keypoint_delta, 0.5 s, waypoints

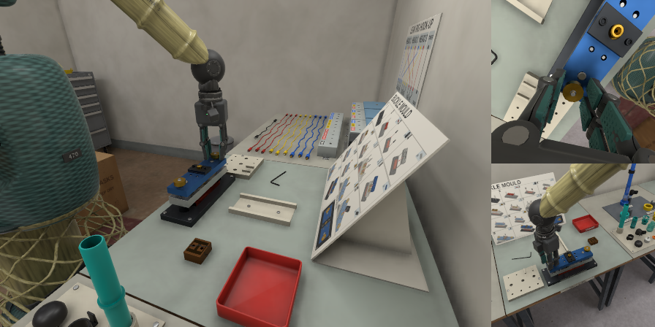R -96 264 672, 0 100 1, -99 0 11, 33. Camera 372, -1 41 91, 100 2 0

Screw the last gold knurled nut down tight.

R501500500502500518495500481
